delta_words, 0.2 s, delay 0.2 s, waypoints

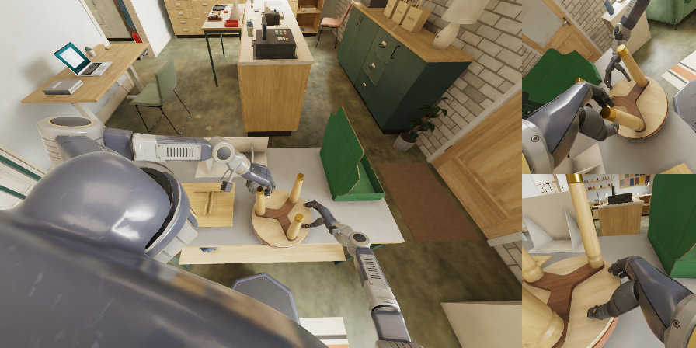R 201 757 303, -68 70 21, 16 -14 98, 86, tips 26 -3 125, 21 98 126, 5 98 125, -13 99 122, -28 99 105. L -8 575 328, 0 100 0, -100 0 5, 32, tips 15 -24 124, 24 -70 125, 6 -71 126, -10 -40 66, -22 -39 59. Base. Head 32 54. Camera 829, -1 82 58, 100 1 0

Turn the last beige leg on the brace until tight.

R left 3 down 6 near 2 tipaway 0 close 1t489500500i500499500m499500500r500499500l500500500 L right 2 near 2 ccw 27 open 1t500499500i500501500m500501500r500500500l500500500 B500500500 E500500
